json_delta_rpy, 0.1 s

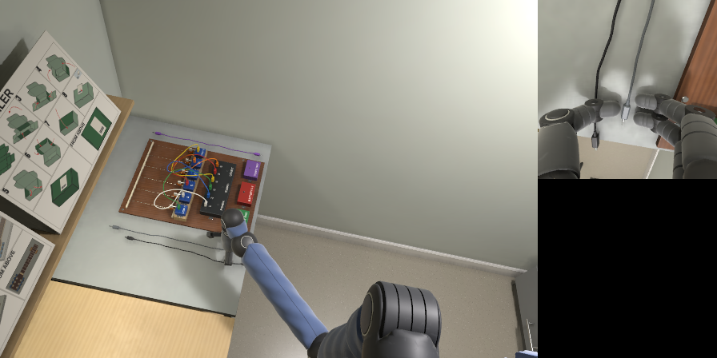R 464 -631 2, 0 0 -100, 14 -99 0, 19, tips 0 -21 159, 15 20 160, -15 20 160. Base. Camera 391 41 1557, -1 -56 -83, -98 -16 12

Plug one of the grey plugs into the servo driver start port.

{"arm": {"position": {"x": 0.0, "y": 0.4, "z": -0.5}, "rotation": {"roll": 0.0, "pitch": 0.0, "yaw": 0.2}, "grip": 0.12, "thumb": {"thumb_x": 0.0, "thumb_y": 2.0, "thumb_z": -0.1}, "index": {"index_x": 0.0, "index_y": -1.6, "index_z": -0.1}, "middle": {"middle_x": 0.0, "middle_y": -1.6, "middle_z": -0.1}}}
